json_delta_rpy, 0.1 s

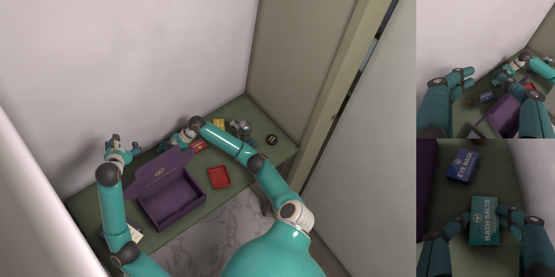R 686 -165 21, 24 60 -76, 97 -22 13, 45, tips 0 -34 146, 12 27 147, -12 29 147. L 664 15 384, 51 -63 -59, -78 -63 1, 40, tips 0 29 146, 12 -27 147, -12 -27 147. Base. Camera -45 416 1660, 34 -41 -85, -73 -68 3

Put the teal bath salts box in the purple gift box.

{"right": {"grip": 0.22, "thumb": {"thumb_x": 0.0, "thumb_y": 10.0, "thumb_z": -2.8}, "index": {"index_x": 0.0, "index_y": -8.2, "index_z": -2.0}, "middle": {"middle_x": 0.0, "middle_y": -9.1, "middle_z": -2.8}}, "left": {"grip": 0.32}}
